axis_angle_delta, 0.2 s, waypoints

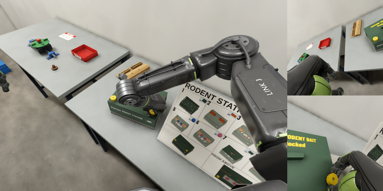R 427 -121 122, 1 -1 -100, 27 -96 1, 20, tips 13 27 124, 24 63 125, 7 61 124, -9 40 59, -21 41 53. L 433 331 334, 0 1 -100, -94 34 0, 11, tips 15 -29 124, 15 -65 126, 6 -44 74, -10 -40 66, -21 -39 59. Base. Camera 98 -13 624, 64 -13 -76, -20 -98 0

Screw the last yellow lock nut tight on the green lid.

right position: 0.2 0.1 0.3; rotation: 0.00 -0.01 1.00 30.9; gripper: 3.8; thumb: 0.2 -0.8 0.0; index: 0.0 0.8 0.0; middle: 0.0 1.2 0.0; ring: 0.0 0.0 0.4; little: 0.0 -0.1 0.4
left position: 0.0 0.0 0.0; rotation: 0.83 -0.56 0.05 0.1; gripper: 1.0; thumb: 0.0 0.0 0.0; index: 0.0 0.0 0.0; middle: 0.0 0.0 0.0; ring: 0.0 0.0 0.0; little: 0.1 0.0 -0.1
base: 0.0 0.0 0.0
